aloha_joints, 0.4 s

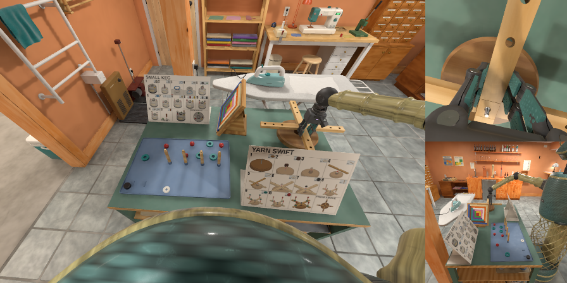R joints 102 58 56 87 98 67 27, 786 -485 899, 0 0 -100, 3 100 0, 36. Torso joints 721. Base. Head 3 50. Camera 127 3 1565, 64 4 -77, 6 -100 0
[1.787, 1.007, 0.977, 1.523, 1.716, 1.170, 0.476, 0.32, 0.721, 0.000, 0.000, 0.000, 0.057, 0.875]

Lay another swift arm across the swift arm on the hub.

[1.782, 1.006, 0.975, 1.522, 1.713, 1.162, 0.475, 0.00, 0.721, 0.000, 0.000, 0.001, 0.058, 0.875]
